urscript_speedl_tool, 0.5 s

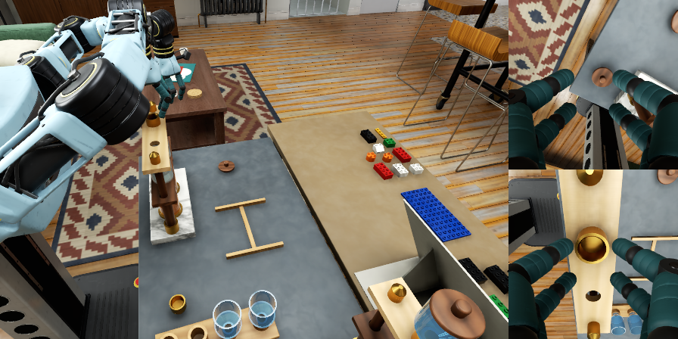R -254 415 684, 0 100 0, 97 0 26, 34, tips 19 -25 131, 19 25 132, -19 25 131, -19 -25 131. L -265 502 927, 0 100 0, 70 0 -72, 33, tips 18 25 131, 19 -25 131, -19 -25 131, -19 24 131. Base. Camera 731, 1 67 75, 100 -2 0

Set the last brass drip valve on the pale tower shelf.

speedl(in_tool([-0.222, -0.001, -0.033, 0.00, 0.00, 0.00]), a=5) # right
rq_move(160) # right
set_thumb([0.000, -0.008, 0.000]) # right
set_index([0.000, 0.008, 0.000]) # right
set_middle([0.000, 0.008, 0.000]) # right
set_ring([0.000, -0.008, 0.000]) # right
speedl(in_tool([0.000, 0.000, 0.000, 0.00, 0.00, 0.00]), a=5) # left
rq_move(179) # left
set_thumb([0.000, 0.000, 0.000]) # left
set_index([0.000, 0.000, 0.000]) # left
set_middle([0.000, 0.000, 0.000]) # left
set_ring([0.000, 0.000, 0.000]) # left
set_base([0.000, 0.000, 0.000])
